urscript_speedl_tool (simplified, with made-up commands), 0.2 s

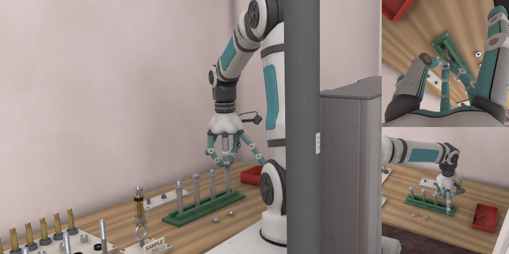R 86 399 1387, 0 100 0, -68 0 -73, 16, tips 0 -15 146, 103 -33 137, 10 13 146, -9 13 146, -103 -33 137. Camera 1337, -1 20 98, 100 5 0

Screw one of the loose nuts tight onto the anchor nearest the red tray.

speedl(in_tool([0.000, -0.002, 0.001, 0.04, -0.01, 2.02]), a=5)
rq_move(253)
set_thumb([0.000, 0.000, 0.000])
set_index([-0.018, 0.006, 0.015])
set_middle([0.000, 0.000, 0.000])
set_ring([0.000, 0.000, 0.000])
set_little([0.018, 0.006, 0.015])
